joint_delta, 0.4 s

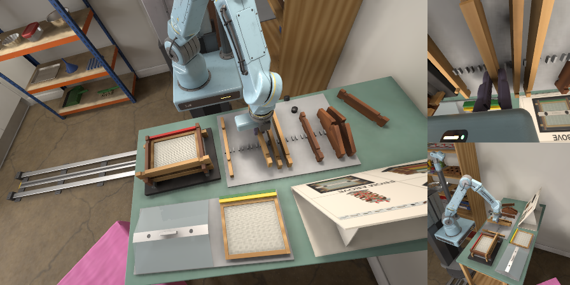R joints -42 31 -17 112 3 44 1, 467 228 72, 1 0 -100, -6 100 0, 11. Torso joints 497. Base. Camera 821 139 650, -51 -11 -86, 11 98 -19

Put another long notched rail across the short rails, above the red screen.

R611398550558417535233489
